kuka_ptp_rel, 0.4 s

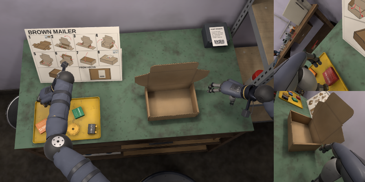R joints 37 54 -33 108 76 -66 -16, 525 -221 123, 6 7 -100, 63 77 9, 96, tips 15 -12 123, 24 105 124, 7 106 125, -10 40 66, -21 39 60. L joints 85 46 -108 51 64 -85 94, 584 562 66, -21 1 -98, -4 -100 0, 57, tips 15 -11 124, 24 -83 125, 6 -83 125, -10 -40 66, -21 -39 59. Torso joints 680. Base. Camera 145 201 1266, 36 -3 -93, -8 -100 0

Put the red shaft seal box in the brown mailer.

R: PTP_REL {A1 0.07, A2 -0.07, A3 -0.04, A4 -0.07, A5 -0.03, A6 -0.05, A7 0.01}
R: GRIP(95.6)
L: PTP_REL {A1 -1.88, A2 -0.80, A3 0.37, A4 -1.33, A5 0.10, A6 0.72, A7 1.19}
